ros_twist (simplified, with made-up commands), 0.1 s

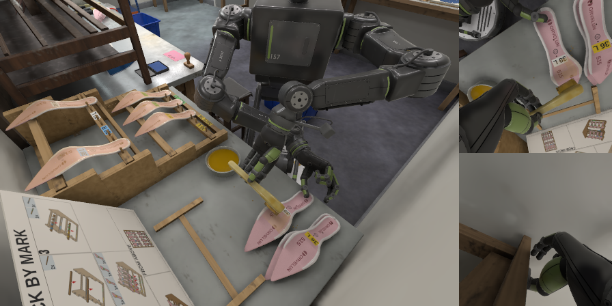R 530 145 811, 98 -2 -21, 4 100 7, 40, tips 12 19 124, 24 75 125, 6 74 125, -10 40 66, -21 39 60. L 592 -42 920, 84 -44 -33, 34 -6 94, 4, tips 14 -41 122, 22 -58 126, 4 -61 125, -13 -59 122, -28 -65 110. Base. Camera 924 -16 1387, -65 -16 -75, -23 97 -1

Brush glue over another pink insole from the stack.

right_twist: {linear: {x: 0.000, y: 0.000, z: 0.000}, angular: {x: 0.00, y: 0.00, z: 0.00}}
right_gripper: {position: 0.040}
right_thumb: {thumb_x: 0.009, thumb_y: -0.001, thumb_z: -0.005}
right_index: {index_x: 0.000, index_y: 0.000, index_z: 0.000}
right_middle: {middle_x: 0.000, middle_y: 0.000, middle_z: 0.000}
right_ring: {ring_x: 0.000, ring_y: 0.000, ring_z: 0.000}
right_little: {little_x: 0.000, little_y: 0.000, little_z: 0.000}
left_twist: {linear: {x: -0.124, y: -0.002, z: -0.054}, angular: {x: -0.15, y: -0.53, z: -0.02}}
left_gripper: {position: 0.000}
left_thumb: {thumb_x: 0.000, thumb_y: 0.000, thumb_z: 0.000}
left_index: {index_x: 0.000, index_y: 0.000, index_z: 0.000}
left_middle: {middle_x: 0.000, middle_y: 0.000, middle_z: 0.000}
left_ring: {ring_x: 0.000, ring_y: 0.000, ring_z: 0.000}
left_little: {little_x: 0.000, little_y: 0.000, little_z: 0.000}
cmd_vel: {linear: {x: 0.000, y: 0.000}, angular: {z: 0.00}}
